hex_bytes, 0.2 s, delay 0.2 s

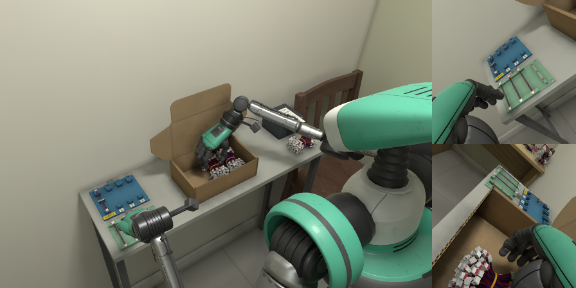R 13 843 898, -4 100 -2, -82 -4 -57, 52, tips 15 13 125, 21 80 126, 4 80 125, -13 81 121, -27 83 109. L -157 775 532, 0 100 0, 56 0 -83, 96, tips 15 12 123, 21 -106 124, 4 -106 125, -13 -107 122, -28 -104 102. Base. Camera 1731, 1 65 76, 100 -2 0

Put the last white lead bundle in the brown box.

8A46107417AF778A245BB7FF7B88007FF84C8007FF85380E80084980080081E801800800800800800800000800800800800800800800800800800800800800800800800800800
